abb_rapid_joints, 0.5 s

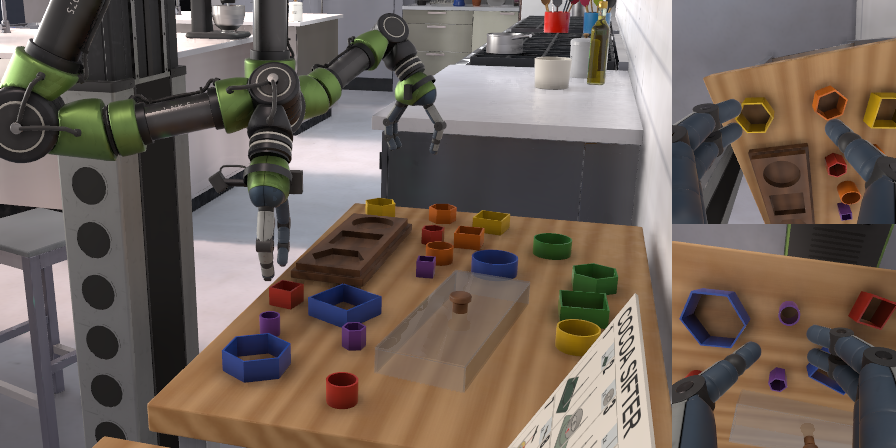R joints -26 -36 137 -41 -107 -87, 235 -224 935, 0 0 -100, -21 98 0, 40, tips 0 -29 145, 12 28 147, -12 28 147. L joints 62 -9 125 40 -102 116, 291 470 970, 0 0 -100, 96 -26 0, 74, tips 0 46 146, 12 -45 147, -12 -45 147. Torso joints 715. Base. Camera 653 -1268 1336, -28 91 -29, 96 30 0
T_ROB_R: MoveAbsJ [-25.6,-36.0,136.8,-40.9,-106.6,-86.8], vmax, fine, tool0;
T_ROB_R: g_MoveTo 40.3;
T_ROB_R: Set_thumb [0.0,-29.2,145.4];
T_ROB_R: Set_index [11.5,28.1,146.5];
T_ROB_R: Set_middle [-11.5,28.1,146.5];
T_ROB_L: MoveAbsJ [62.1,-9.3,124.6,39.9,-101.5,115.8], vmax, fine, tool0;
T_ROB_L: g_MoveTo 73.9;
T_ROB_L: Set_thumb [0.0,46.0,145.7];
T_ROB_L: Set_index [11.5,-45.0,146.5];
T_ROB_L: Set_middle [-11.5,-45.0,146.5];
Set_torso [715.0];
Set_base [0.0,0.0,0.0];

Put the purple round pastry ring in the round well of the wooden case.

T_ROB_R: MoveAbsJ [-27.3,-37.1,128.7,-39.0,-100.3,-79.9], vmax, fine, tool0;
T_ROB_R: g_MoveTo 40.1;
T_ROB_R: Set_thumb [0.0,-28.6,145.3];
T_ROB_R: Set_index [11.5,27.9,146.7];
T_ROB_R: Set_middle [-11.5,27.9,146.7];
T_ROB_L: g_MoveTo 73.8;
T_ROB_L: Set_thumb [0.0,45.8,145.7];
T_ROB_L: Set_index [11.5,-45.2,146.6];
T_ROB_L: Set_middle [-11.5,-45.2,146.6];
